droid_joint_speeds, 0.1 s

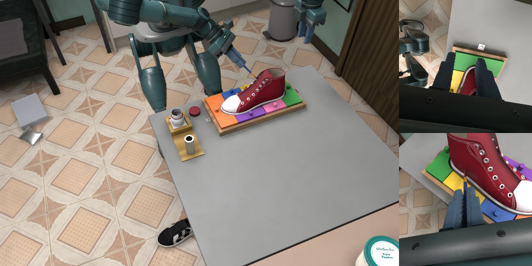R joints 111 0 -115 122 -143 59 -81, 366 134 856, 57 51 -65, 72 -68 10, 6. L joints 108 72 -95 110 99 -100 -52, 402 351 922, -1 0 -100, 100 -1 -1, 30. Torso joints 270. Base. Camera 1222 -303 1647, -61 19 -77, 36 93 -6

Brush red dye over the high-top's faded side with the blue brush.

[0.02, 0.18, -0.05, 0.20, -0.09, 0.01, 0.03, 1.00, 0.00, 0.00, 0.00, 0.00, 0.00, 0.00, 0.00, 0.73, 0.000, 0.000, 0.000, 0.00]
